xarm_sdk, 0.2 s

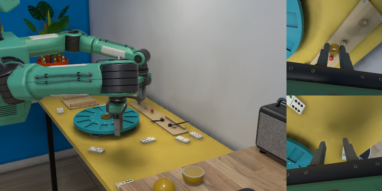R 447 -243 849, 0 0 -100, -61 -79 0, 40. L 714 73 836, 0 1 -100, 88 47 1, 23. Base. Camera -94 -1458 1461, 44 83 -33, 88 -47 0
right.set_servo_cartesian([447.1, -242.6, 848.5, -179.8, -0.2, -37.6])
right.set_gripper_position(305)
left.set_servo_cartesian([714.2, 73.3, 835.7, 179.7, -0.2, 118.0])
left.set_gripper_position(178)
base.move(0.0, 0.0, 0.0)

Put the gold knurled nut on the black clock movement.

right.set_servo_cartesian([399.7, -227.5, 834.1, -179.8, -0.1, -43.6])
left.set_servo_cartesian([669.5, 58.6, 862.9, 180.0, 0.1, 135.1])
left.set_gripper_position(89)
